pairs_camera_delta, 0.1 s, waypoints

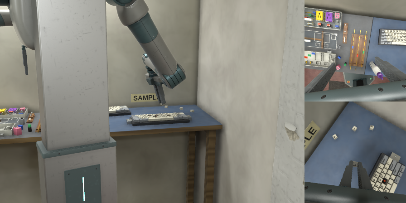R 55 -1 1943, 25 88 41, 57 21 -80, 16. L -547 -150 1716, 0 97 23, 89 -11 44, 128. Base. Camera 1334, 0 -97 -24

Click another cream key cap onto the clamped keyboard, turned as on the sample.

R: position x=+25 y=+34 z=-99 rotation rx=-0.7 ry=+18.4 rz=+4.1 grip=-5 | L: position x=+0 y=+0 z=+1 rotation rx=+0.1 ry=+0.0 rz=+0.0 | base forward=+0 left=+0 turn_left=+0.0
